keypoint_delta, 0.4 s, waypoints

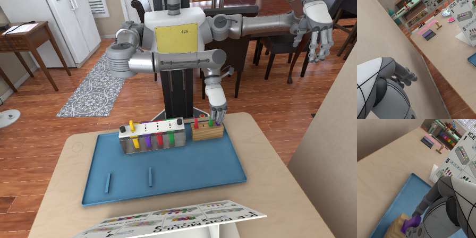R 134 571 604, -1 100 0, 12 0 -99, 7, tips 16 33 134, 17 66 136, 7 47 80, -11 43 71. L 420 317 664, 0 100 0, -12 0 99, 104, tips 9 10 133, 25 -112 135, 7 -113 135, -11 -113 131. Base. Camera 1403, -4 68 73, 100 6 0

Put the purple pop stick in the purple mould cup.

R501493499500500494499500507t501510496i503486496m500500496r500500497 L500500500 B500500500
